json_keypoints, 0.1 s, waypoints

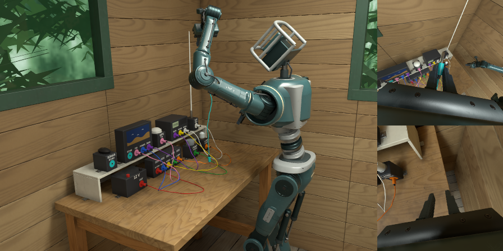R 441 -397 980, 50 0 -87, 0 -100 0, 27. L 392 174 1513, 62 -50 -61, -63 -78 0, 13. Base. Camera -486 1632 1559, 53 -81 -26, -84 -54 -3
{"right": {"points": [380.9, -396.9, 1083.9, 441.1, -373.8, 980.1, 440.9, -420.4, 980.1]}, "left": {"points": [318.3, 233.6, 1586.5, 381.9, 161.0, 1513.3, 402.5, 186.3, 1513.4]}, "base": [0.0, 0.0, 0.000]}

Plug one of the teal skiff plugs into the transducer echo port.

{"right": {"points": [380.7, -396.8, 1084.8, 440.9, -373.7, 980.9, 440.8, -420.3, 980.9]}, "left": {"points": [317.9, 232.7, 1585.9, 385.4, 164.9, 1512.7, 398.2, 180.5, 1512.8]}, "base": [0.0, -0.6, 0.000]}
